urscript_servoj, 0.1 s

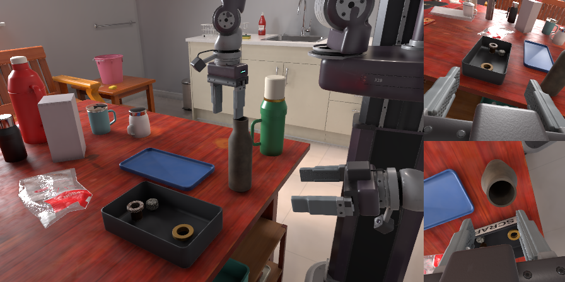R joints 70 6 45 116 2 13 127, 152 -431 990, 1 0 -100, 32 95 0, 61. L joints -31 65 33 81 -57 -78 1, 354 -201 929, 3 -98 -21, -100 -3 0, 94. Torso joints 815. Base. Camera 866 -147 1252, -83 -38 -41, -41 91 -3
servoj([1.2133, 0.1080, 0.7770, 2.0237, 0.0282, 0.2317, 2.2234]) # right
rq_move(91) # right
servoj([-0.5374, 1.1404, 0.5777, 1.4147, -1.0017, -1.3547, 0.0111]) # left
rq_move(0) # left
set_torso([0.815])
set_base([0.000, 0.000, 0.0000])

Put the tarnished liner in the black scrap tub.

servoj([1.2657, 0.0441, 0.7946, 2.1084, 0.0058, 0.2001, 2.2441]) # right
servoj([-0.5386, 1.1398, 0.5775, 1.4151, -0.9997, -1.3530, 0.0114]) # left
set_base([0.000, 0.000, -0.0001])
